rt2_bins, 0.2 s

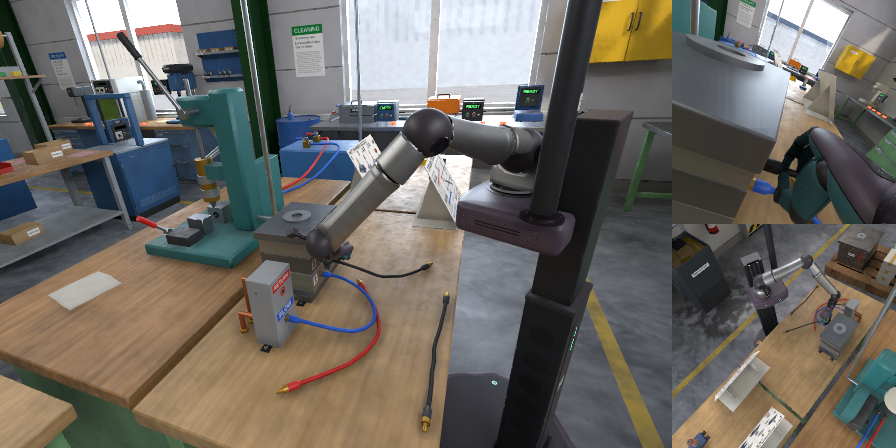R 426 358 106, 34 -15 -93, 29 -92 26, 0, tips 17 35 106, 19 54 108, 6 46 62, -10 43 56, -22 42 50. Base. Camera -277 968 664, 67 -61 -42, -69 -72 -6

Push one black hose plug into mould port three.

0 124 125 127 128 128 128 255 128 128 128 128 128 128 128 128 128 128 128 128 128 128 128 129 128 128
